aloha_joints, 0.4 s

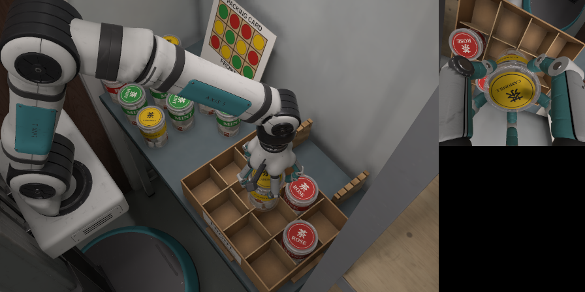R joints 32 15 111 1 54 -93, 464 -254 294, 0 1 -100, 50 87 1, 82, tips 0 -48 147, 47 -15 147, 29 40 147, -29 40 147, -46 -15 146. Torso joints 799. Base. Camera 121 -552 1155, 30 43 -85, 80 -60 -2
[0.567, 0.267, 1.945, 0.010, 0.937, -1.620, 0.52, 0.000, -0.048, 0.147, 0.047, -0.015, 0.147, 0.029, 0.040, 0.147, -0.029, 0.040, 0.147, -0.046, -0.015, 0.146, 0.799, 0.000, 0.000, 0.000]

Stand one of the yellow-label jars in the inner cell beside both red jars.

[0.614, 0.340, 1.846, -0.002, 0.956, -1.719, 0.43, 0.000, -0.037, 0.144, 0.031, -0.010, 0.143, 0.019, 0.026, 0.143, -0.019, 0.026, 0.143, -0.030, -0.010, 0.143, 0.799, 0.000, 0.000, 0.000]
